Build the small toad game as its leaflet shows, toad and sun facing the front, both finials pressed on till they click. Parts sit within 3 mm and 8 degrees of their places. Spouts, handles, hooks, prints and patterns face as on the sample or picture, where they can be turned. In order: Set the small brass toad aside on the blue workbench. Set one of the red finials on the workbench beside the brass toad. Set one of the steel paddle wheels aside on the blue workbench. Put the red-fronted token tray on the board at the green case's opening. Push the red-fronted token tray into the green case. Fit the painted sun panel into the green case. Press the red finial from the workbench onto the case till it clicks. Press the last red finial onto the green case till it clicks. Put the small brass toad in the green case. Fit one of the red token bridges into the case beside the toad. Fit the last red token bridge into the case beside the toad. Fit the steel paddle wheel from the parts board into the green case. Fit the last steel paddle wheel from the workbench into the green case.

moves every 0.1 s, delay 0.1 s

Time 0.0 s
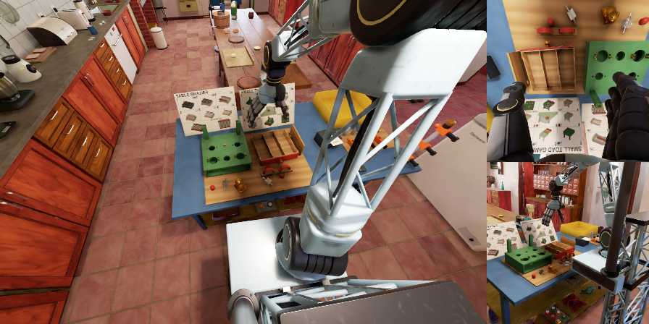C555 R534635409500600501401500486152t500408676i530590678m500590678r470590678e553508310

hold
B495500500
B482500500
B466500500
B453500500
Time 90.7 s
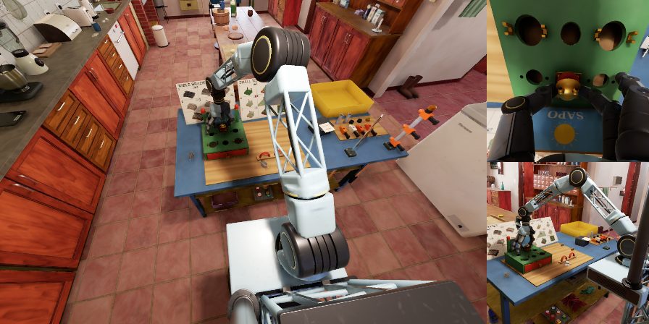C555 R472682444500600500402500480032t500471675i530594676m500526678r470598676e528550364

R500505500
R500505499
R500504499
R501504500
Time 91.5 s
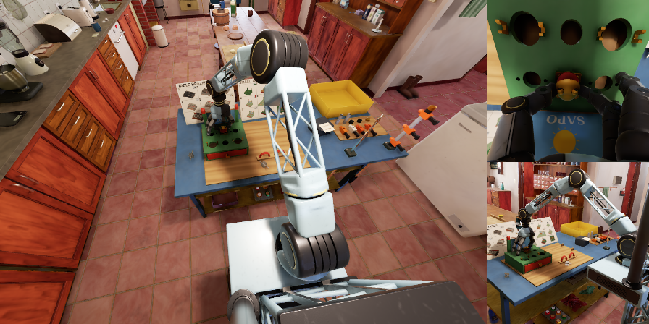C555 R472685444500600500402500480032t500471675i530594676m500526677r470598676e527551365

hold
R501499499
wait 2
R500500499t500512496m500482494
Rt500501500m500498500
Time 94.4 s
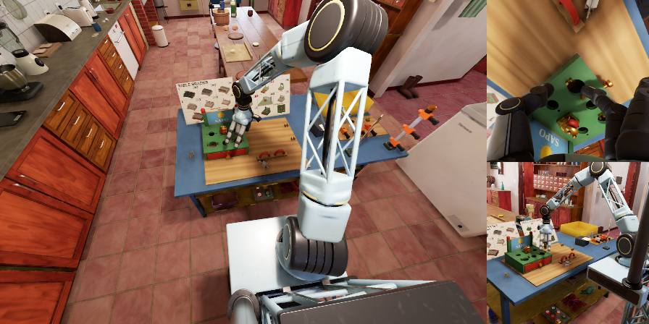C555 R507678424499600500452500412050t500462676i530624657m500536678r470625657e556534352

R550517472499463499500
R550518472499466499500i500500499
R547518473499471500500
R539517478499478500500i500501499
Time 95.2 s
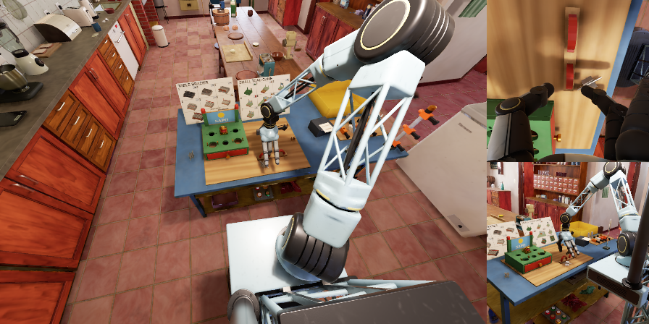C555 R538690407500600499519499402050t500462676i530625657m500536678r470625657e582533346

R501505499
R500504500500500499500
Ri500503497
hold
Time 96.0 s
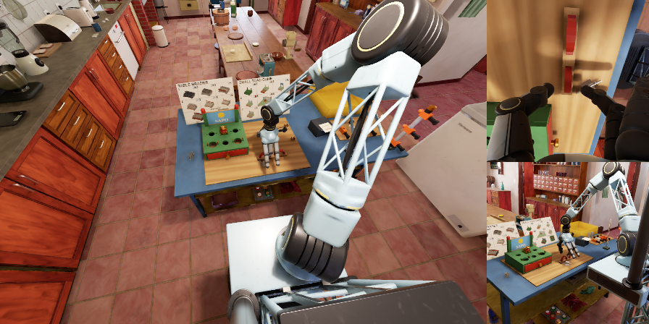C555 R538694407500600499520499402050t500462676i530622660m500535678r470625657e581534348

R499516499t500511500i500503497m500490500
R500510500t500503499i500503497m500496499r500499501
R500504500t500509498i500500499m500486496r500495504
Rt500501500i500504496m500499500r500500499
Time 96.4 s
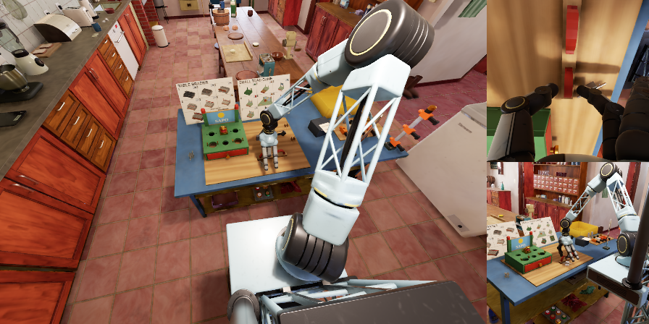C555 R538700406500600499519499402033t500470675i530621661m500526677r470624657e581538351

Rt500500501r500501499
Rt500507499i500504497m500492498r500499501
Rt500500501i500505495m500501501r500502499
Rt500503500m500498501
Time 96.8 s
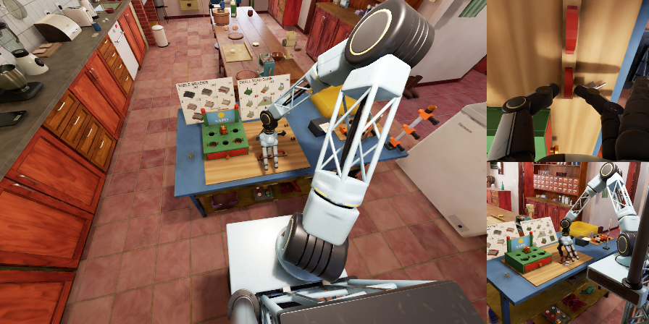C555 R538699406500600499519499402022t500474675i530621661m500520676r470623658e581538351

Rt500503501m500500502
Ri500502498m500497501
Rt500504500m500496500
Rt500505500m500495500
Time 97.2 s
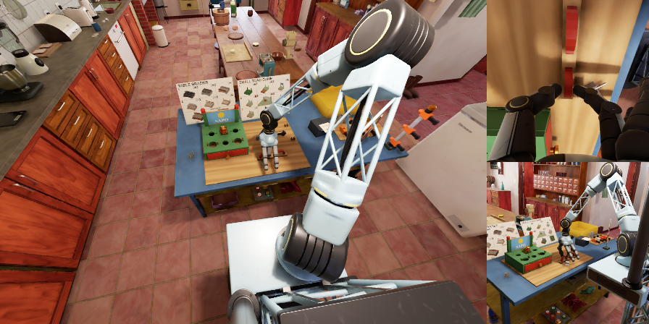C555 R538699406500600499519499402019t500477676i530624657m500519678r470625657e581538351

Rt500505500m500495500
Rm500495500
Rt500501500m500498499
Rt500503498i500497503m500494497r500498502
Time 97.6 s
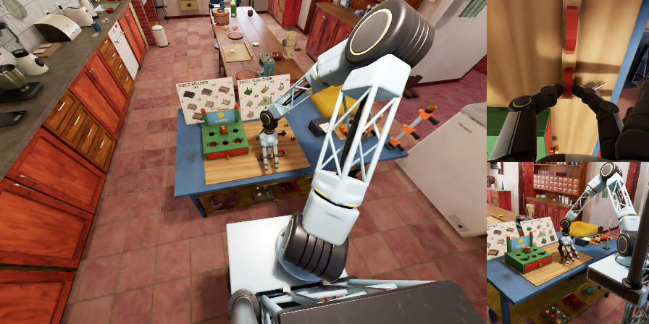C555 R538699406500600499519499402012t500480676i530624657m500516679r470625657e581538351

Rt500506497i500494505m500490495r500494506
Ri500493506m500490496r500491508
R500499500i500492506r500492507
R500494500i500492506r500492506
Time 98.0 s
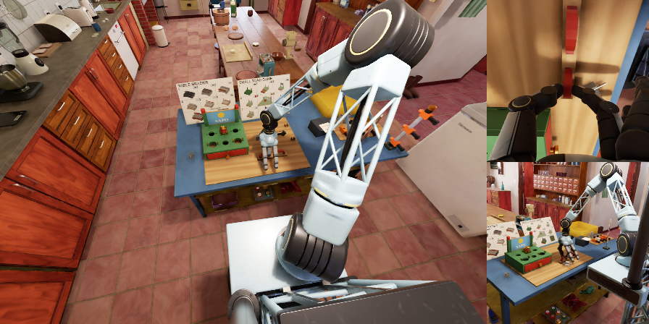C555 R538699406500600499519499402010t500481675i530619662m500515677r470618663e581538351

R500486500i500492506r500492506
R500476500i500492505r500494504
R500467500i500492505r500498501
R498453502i500492505
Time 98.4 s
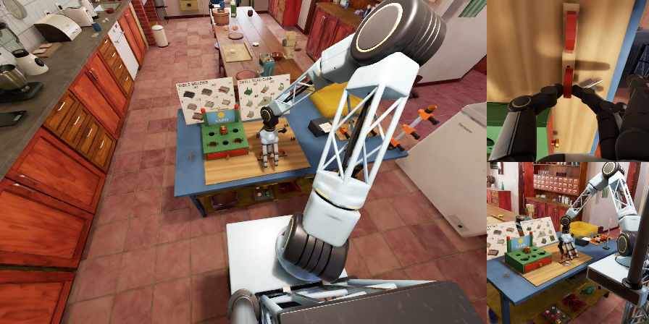C555 R538692406500600499519499402010t500481675i530609669m500515677r470607671e581535348

R494443505i500492505r500502499
R481446516i500492504
R467460529i500493504
R456483540
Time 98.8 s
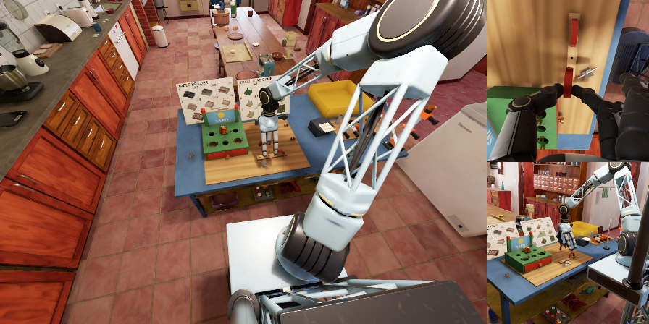C555 R533671411500600500519500402010t500481675i530600674m500515677r470606672e581526338

R451501544i500496502
R449512545
R449515545
R450516543
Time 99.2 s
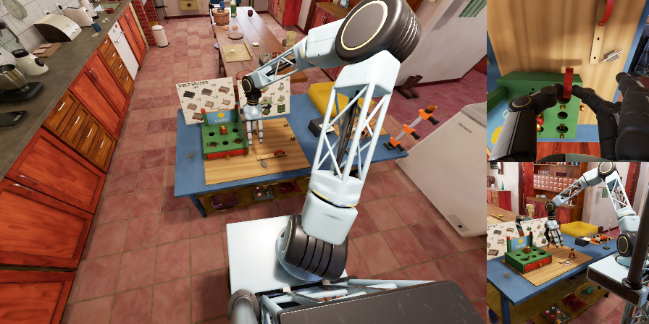C555 R514671428500600498519498402010t500481675i530595676m500515677r470607671e573535350

R453515541
R462512533
R472509525
R482505516
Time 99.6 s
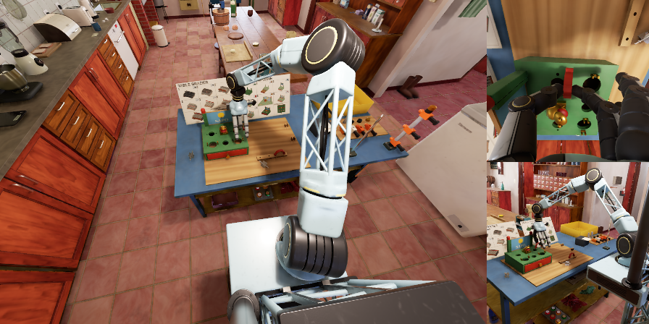C555 R496677443500600498519498402010t500481675i530595676m500515677r470607671e562549365

R489503510501500500500
R493502505
R497501503
R499500502
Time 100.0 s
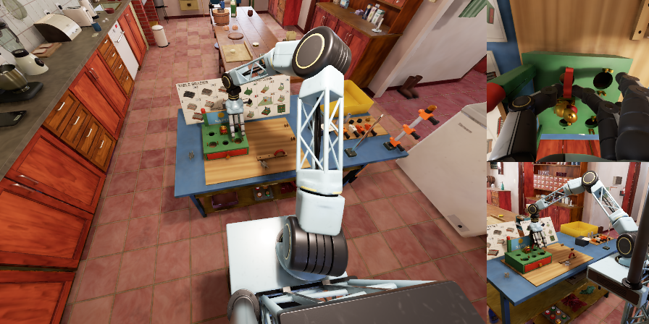C555 R492678447500600498519498402010t500481675i530595676m500515677r470607671e557553369

hold
R499500500
hold
hold
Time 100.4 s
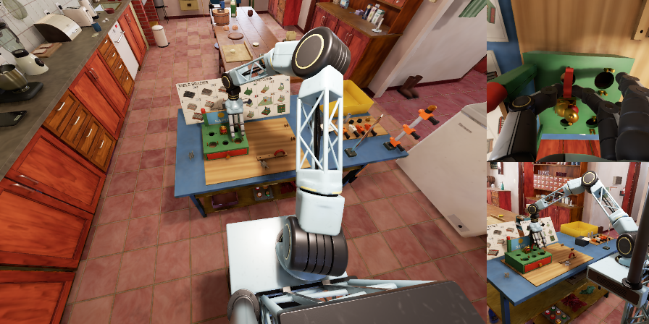C555 R491678447500600499519499402010t500481675i530595676m500515677r470607671e557554370

hold
R500500500502500500500t500510497i500502499m500486495r500502498
R500500499505500501500t500513495m500480492
R499501498505500501500i500501499r500502499
R500502499t500511496i500499500m500485493
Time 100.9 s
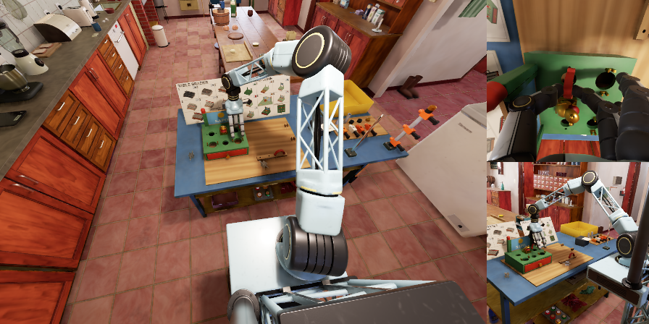C555 R491679447499600502519502402000t500485674i530596676m500508675r470605672e557552368

R500506500t500508497m500489495
R500506500t500495503i500529481m500507505r500520485
R500504499t500499502m500503504
R500503500t500500502
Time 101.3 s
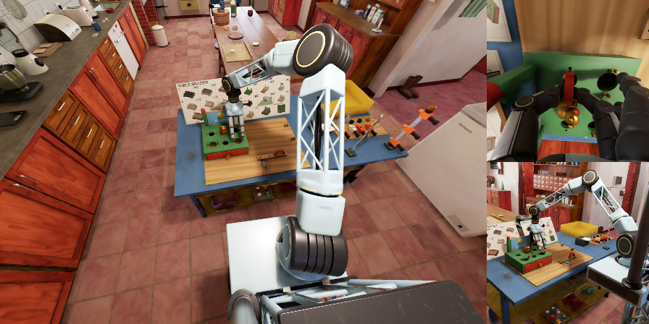C555 R491680447499600504519504402000t500487674i530600673m500505675r470610669e557552368

R500504500t500503501
R500504499t500504500
R500504498t500505500
R501505499t500503498i500500501m500494497r500499501
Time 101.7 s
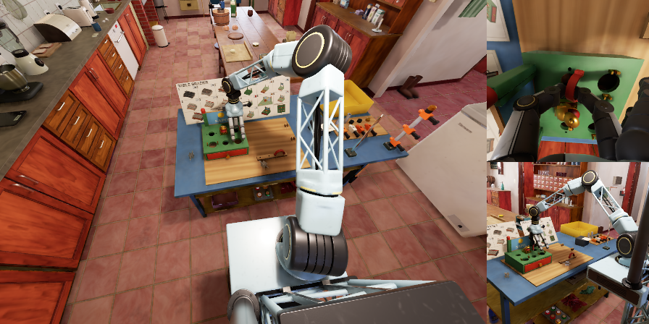C555 R491682447499600504519504402000t500487676i530624657m500508678r470624657e557553369

R501505500t500508496i500495504m500486493r500495504
R500504500t500512494i500493506m500478489r500493506
R500502500t500513494i500492506r500493506
Ri500492506r500492506
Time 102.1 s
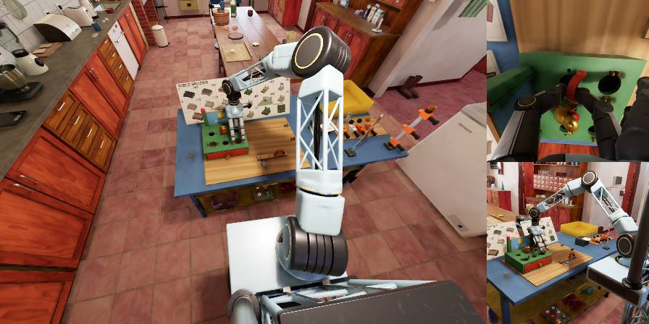C555 R491684446499600504519504402000t500492674i530620660m500500674r470621660e556553369

Rt500511495i500492506m500481490r500492506
Ri500492505r500492506
Ri500492505r500492505
Ri500492505r500492505
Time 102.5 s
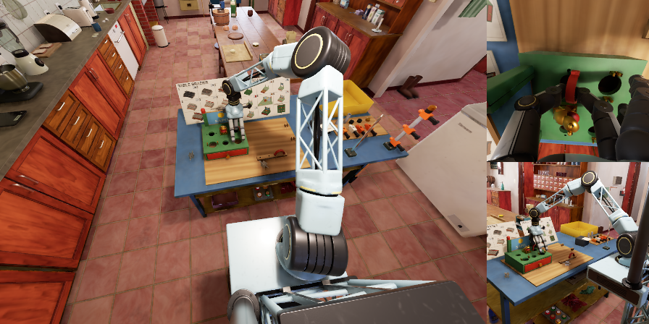C555 R491684446499600504519504402000t500489675i530611667m500506678r470612667e556553369

Ri500492505
Ri500492505r500494503
R500498500i500495503m500480490r500496502
R500494500t500505497i500506496m500490494r500506496
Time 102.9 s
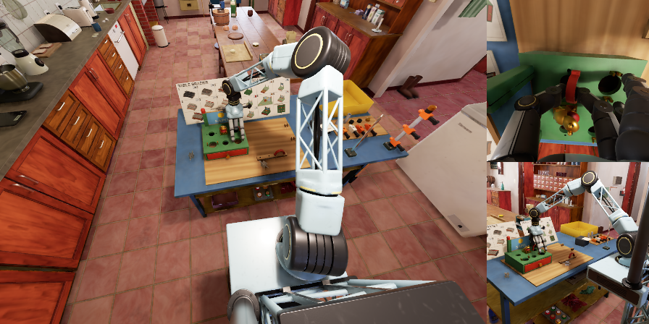C555 R491684446499600504519504402000t500489675i530602673m500506678r470604672e557553369

R500491500t500497500i500516490m500503499r500516489
R500490500t500493501i500520486m500510501r500518488
R500492500t500493501i500516489m500509501r500515488
Ri500511491r500510492
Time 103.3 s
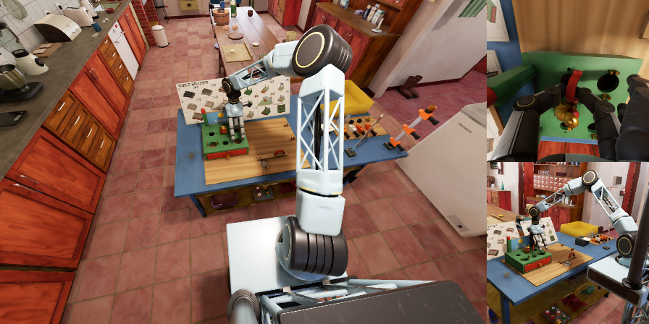C555 R491681446499600504519504402000t500487675i530613666m500510677r470615665e557552368

Rt500498500i500506495m500502500
hold
Rt500499500
R500500500501500500500t500502499i500499501m500495498r500498502
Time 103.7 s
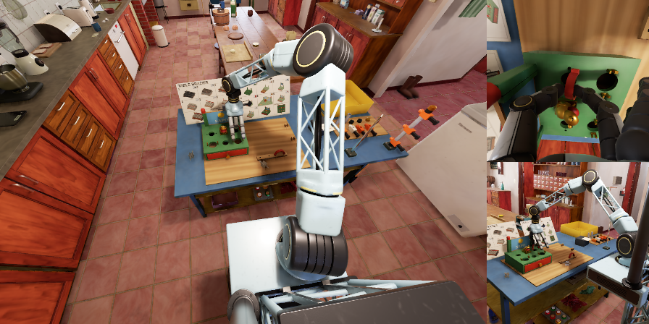C555 R491680446499600504519504402010t500482676i530624657m500516678r470625657e557552368

R500500502504499501500t500505498i500494505m500491496r500493506
R499500504506499501500t500507498i500493506m500490496r500493506
R500499505506499501500i500492506r500493506
R499499505505499501500i500492506m500497500r500492506
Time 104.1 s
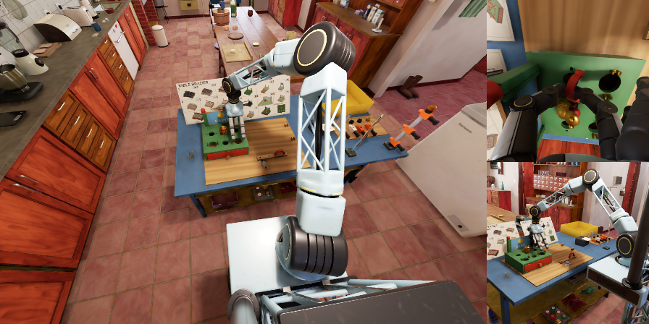C555 R491680448498600509520509402001t500485675i530620661m500510676r470620661e557550367

R499500505504499501500t500501500i500492506r500492506
R499500505503499501500i500492505m500500501r500493505
Rt500499501i500492505m500501501r500495503
R500500502501500500500i500496502r500499500
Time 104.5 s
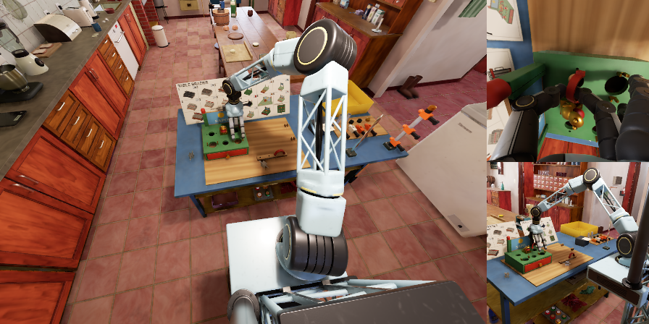C555 R491680450497599514521515403000t500487674i530611668m500508676r470611668e557549366

Rt500498501i500502499m500503501r500502498
Rt500497501i500518487m500506502r500515489
Rr500514489
Rm500503501r500511491
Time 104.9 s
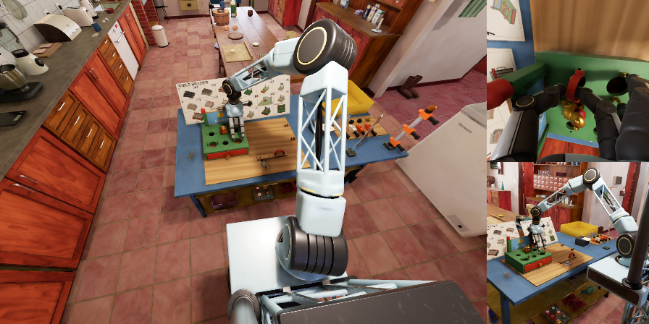C555 R491680450497599515521516403003t500485675i530612667m500511677r470613666e556549366

hold
hold
Rr500501499
hold
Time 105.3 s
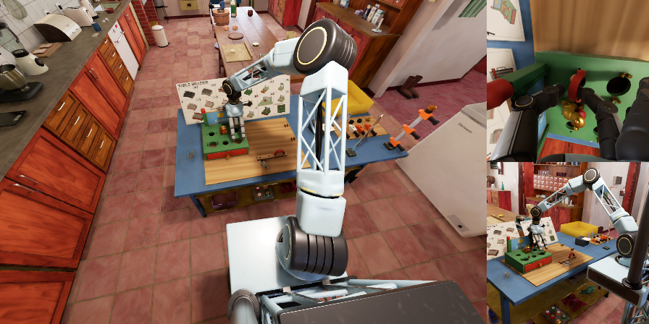C555 R491680450497599515521516403007t500484676i530624657m500514678r470624657e556549366

hold
hold
hold
hold
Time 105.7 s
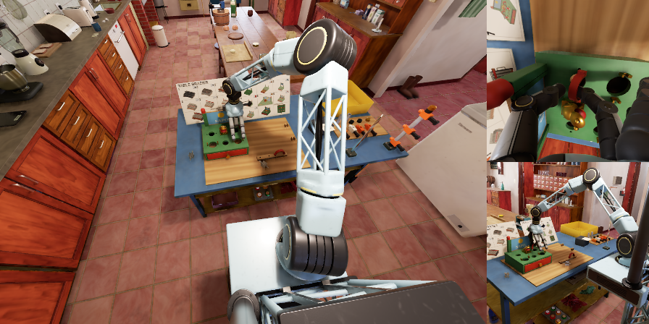C555 R491680450497599515521516403007t500484676i530624657m500514678r470624657e556549366

hold
hold
hold
hold
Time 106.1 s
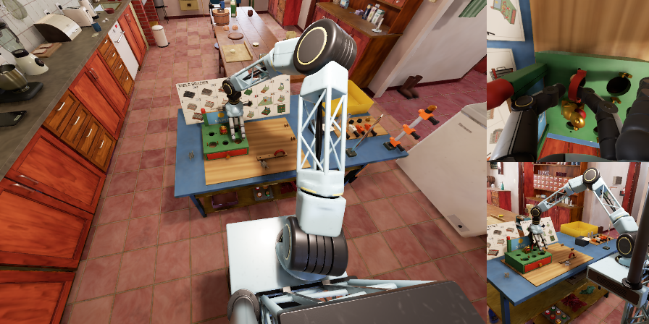C555 R491680450497599515521516403007t500484676i530624657m500514678r470624657e556549366

hold
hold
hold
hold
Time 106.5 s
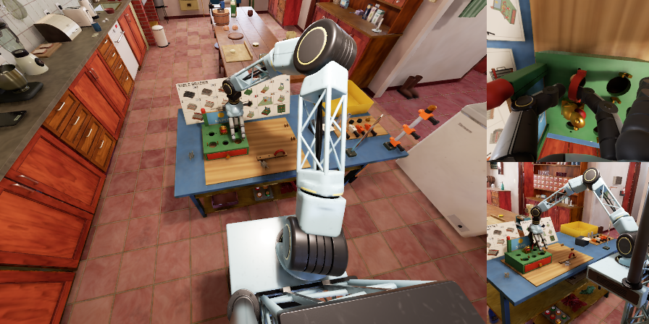C555 R491680450497599515521516403007t500484676i530624657m500514678r470624657e556549366

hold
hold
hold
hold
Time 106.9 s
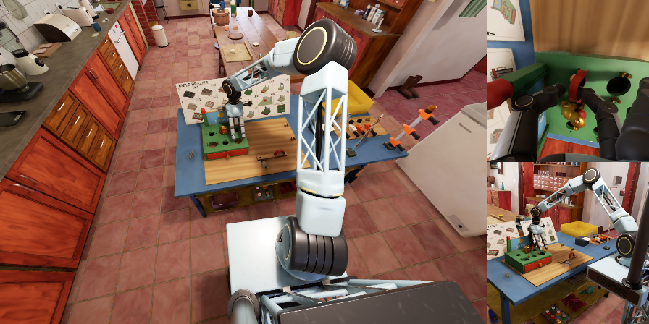C555 R491680450497599515521516403007t500484676i530624657m500514678r470624657e556549366

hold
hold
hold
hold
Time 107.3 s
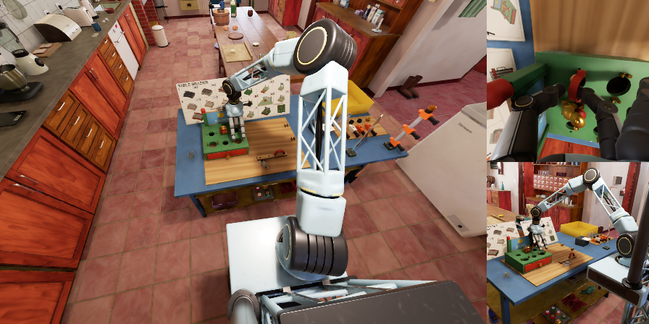C555 R491680450497599515521516403007t500484676i530624657m500514678r470624657e556549366

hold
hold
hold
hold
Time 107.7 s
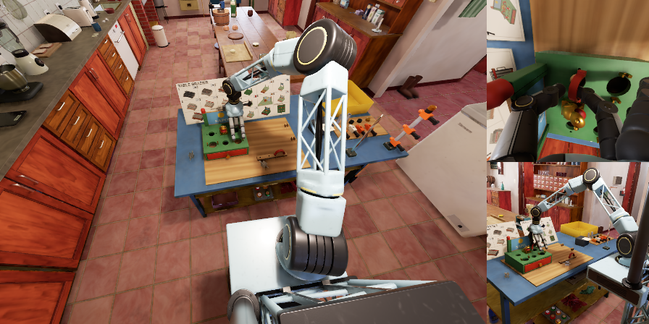C555 R491680450497599515521516403007t500484676i530624657m500514678r470624657e556549366

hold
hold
R500501498497501499500
R500502497493501498500
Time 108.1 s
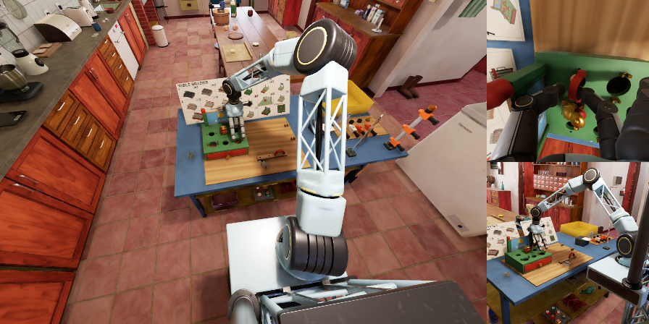C555 R491680450497599515521516403007t500484676i530624657m500514678r470624657e556549366

R500503496491501498500
R501503497491501498500
R501504496492501499500
R501505497494501499500
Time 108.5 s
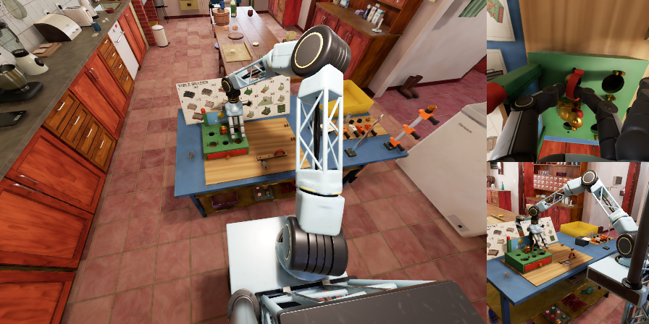C555 R491681449499600505520505402007t500484676i530624657m500514678r470624657e556553369

R501505497
R501502496
R501500495
R502499494
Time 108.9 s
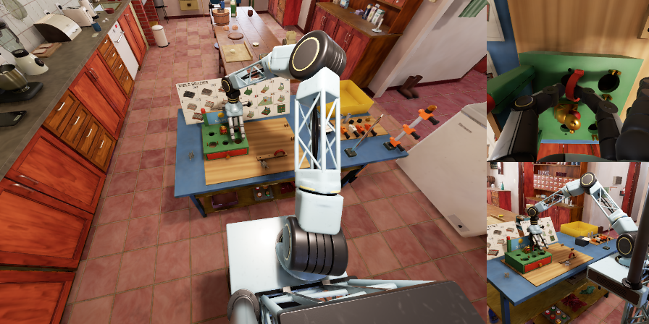C555 R491683447500600499519499402007t500484676i530624657m500514678r470624657e556556371

R502499494
R501499494
R501499494
R501499494
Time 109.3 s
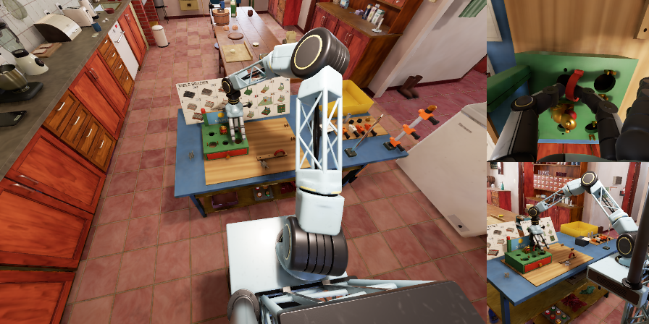C555 R492683445500600499519499402007t500484676i530624657m500514678r470624657e556554370

R501499494
R501499495
hold
hold
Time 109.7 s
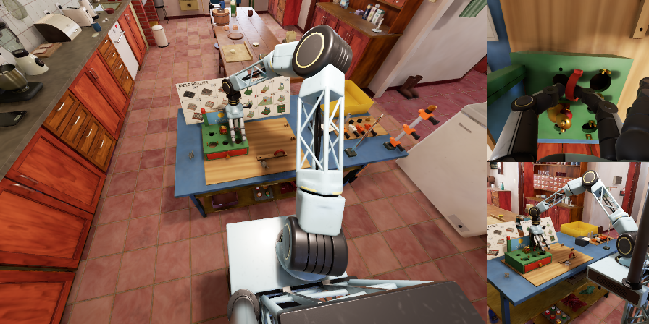C555 R492682442500600499519499402007t500484676i530624657m500514678r470624657e557552369

hold
R500490500
R501480499
R507473495
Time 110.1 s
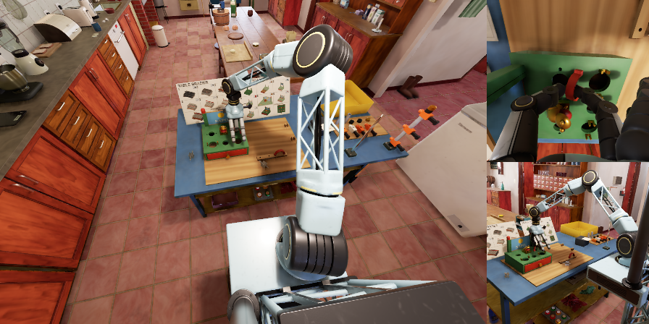C555 R492682442500600499519499402007t500484676i530624657m500514678r470624657e557552368

R514475490
R522484485
R527494481499499500500
R529503479
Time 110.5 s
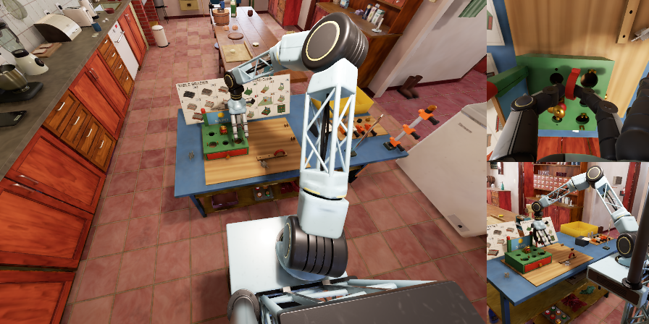C555 R497672439500600500519500402007t500484676i530624657m500514678r470624657e561545362

R529507480
R528510480500499500500
R528511480
R529512480
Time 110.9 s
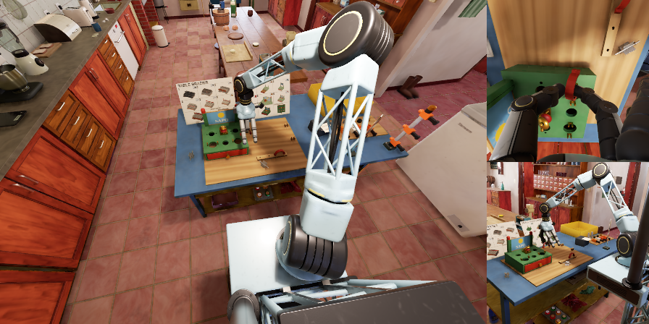C555 R509674431500600499520499402007t500484676i530624657m500514678r470624657e568539356

R528512480499499500500
R528511481
R528512480
R528513480
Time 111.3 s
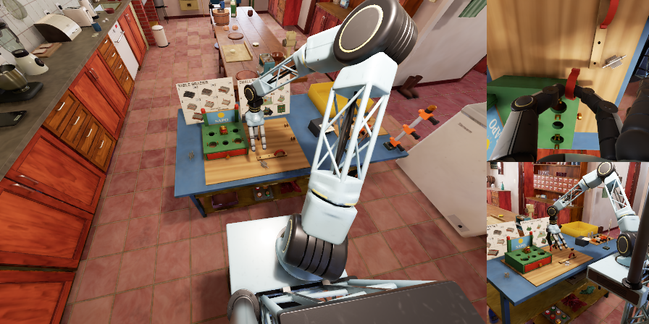C555 R520679422500600499522499402007t500484676i530624657m500514678r470624657e575536352

R527515481500499500500
R526517482
R523520483
R518523488
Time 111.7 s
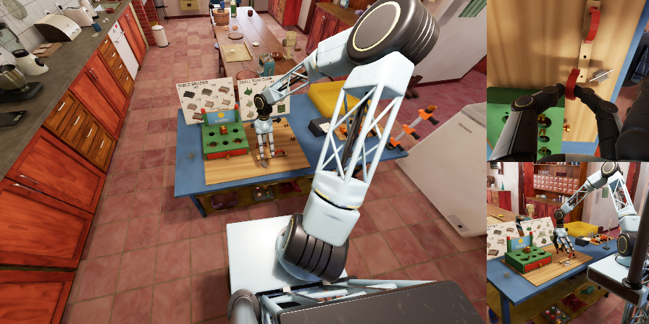C555 R531686415500600499522500403007t500484676i530624657m500514678r470624657e580535348

R511524492
R506520496
R501514499
R500509500
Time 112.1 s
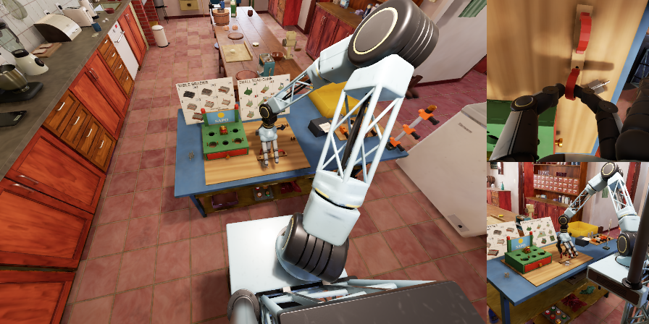C555 R537695411500600499523499403007t500484676i530624657m500514678r470624657e582538351

R500505500
R500502500
hold
hold
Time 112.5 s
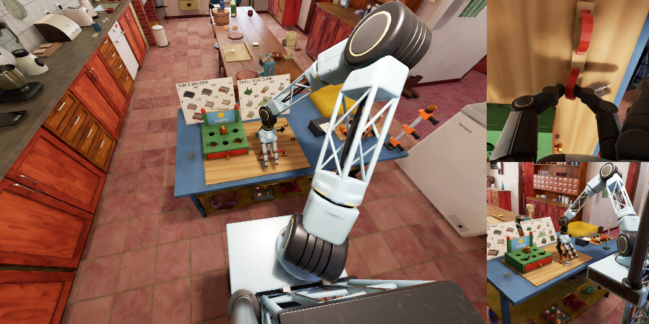C555 R537697411500600499522499403007t500484676i530624657m500514678r470624657e581539352

hold
hold
R500501500
R500503500500501500500
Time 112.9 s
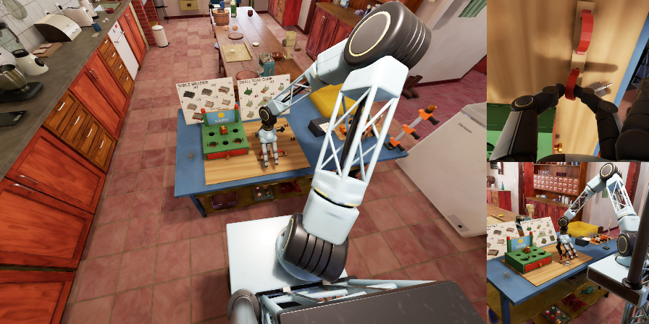C555 R537698411500600499522499403007t500484676i530624657m500514678r470624657e581539352

R500505500
R500506500
R500506499
R501504497
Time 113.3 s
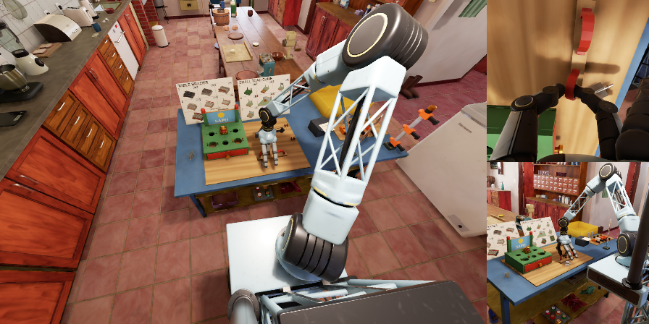C555 R537699411500600499522499402007t500484676i530624657m500514678r470624657e581540353

R501502495
R501501494
R501502494
R501502494
